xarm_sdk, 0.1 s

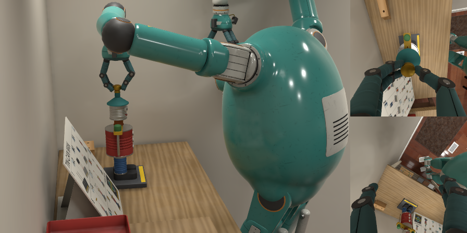R 308 -182 380, 0 -1 -100, -99 17 0, 126, tips 0 -75 146, 12 74 147, -12 74 147. L 428 262 329, 1 -1 -100, -83 -56 0, 20, tips 0 20 145, 12 -17 146, -12 -18 146. Base. Camera -818 1646 745, 57 -78 -27, -81 -59 -2
right.set_servo_cartesian([308.1, -181.9, 380.1, -179.9, -0.5, -99.9])
right.set_gripper_position(850)
right.move_thumb(0.0, -74.9, 145.6)
right.move_index(11.5, 73.6, 146.7)
right.move_middle(-11.5, 73.6, 146.7)
left.set_servo_cartesian([428.3, 261.9, 328.7, -179.9, -0.7, -56.0])
left.set_gripper_position(135)
left.move_thumb(0.0, 19.5, 144.6)
left.move_index(11.5, -17.2, 146.1)
left.move_middle(-11.5, -18.0, 146.3)
base.move(0.0, 0.0, 0.0)

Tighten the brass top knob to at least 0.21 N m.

right.set_servo_cartesian([308.2, -182.0, 379.7, -180.0, -0.5, -99.9])
left.set_servo_cartesian([428.3, 261.8, 328.9, -179.7, -0.3, -60.7])
left.set_gripper_position(35)
left.move_thumb(0.0, -0.6, 136.2)
left.move_index(11.5, -3.0, 141.0)
left.move_middle(-11.5, -0.9, 140.3)
base.move(0.1, 0.1, 0.0)
